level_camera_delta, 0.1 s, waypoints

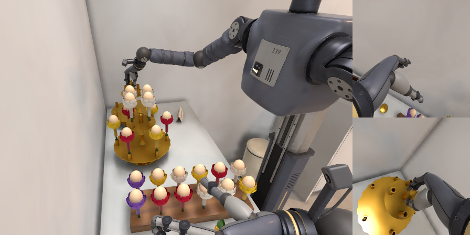R -242 461 1059, 0 100 -1, -73 0 68, 20, tips 14 28 124, 24 64 125, 6 63 125, -10 42 56, -22 41 51. L 24 284 197, -74 16 65, 67 10 74, 96, tips 15 12 123, 21 -106 124, 4 -106 125, -13 -107 122, -28 -104 102. Base. Camera 691, 2 53 85, 100 -3 0

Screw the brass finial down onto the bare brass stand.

R499500500501549500485t502513496i499494499m500494498r500500500l501499501 L499501501 B501500500
